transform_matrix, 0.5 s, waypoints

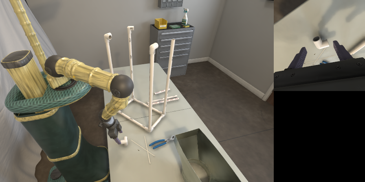R 313 -152 84, 28 -7 -96, 25 97 1, 76. Camera 318 -742 919, 16 77 -61, 97 -22 -3
matrix: -0.927 0.246 0.283 0.313 0.237 0.969 -0.067 -0.152 -0.291 0.005 -0.957 0.084; gripper: 0.076

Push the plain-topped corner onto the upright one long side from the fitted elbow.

matrix: -0.891 0.102 0.443 0.309 0.093 0.995 -0.044 -0.147 -0.445 0.002 -0.895 0.081
